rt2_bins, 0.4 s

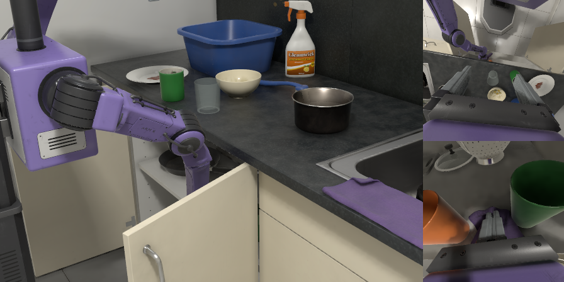R 598 -92 28, 81 5 -58, 6 -100 -1, 3. L 358 -2 752, 0 0 -100, 0 100 0, 94. Camera -260 -1333 941, 48 79 -39, 85 -53 -4

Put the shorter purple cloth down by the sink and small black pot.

0 127 142 128 128 128 128 254 128 128 128 128 128 128 0
